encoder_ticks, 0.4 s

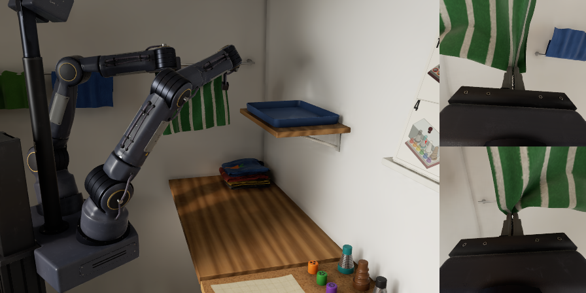R joints 4 27 22 57 32 49 116, 643 -85 596, 58 79 -21, -81 59 -3, 1. L joints -69 40 -21 61 -78 106 -92, 466 30 596, 58 79 -21, -81 59 -3, 2. Torso joints 587. Base. Camera -507 -1202 729, 69 67 -27, 69 -72 -1
2099,2353,2303,2695,2412,2605,3373,1,1264,2508,1813,2739,1159,3250,1005,2,587,0,0,2048

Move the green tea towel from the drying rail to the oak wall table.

2051,2354,2238,2693,2298,2685,3417,0,1289,2488,1853,2763,1283,3266,1089,0,587,0,0,2048
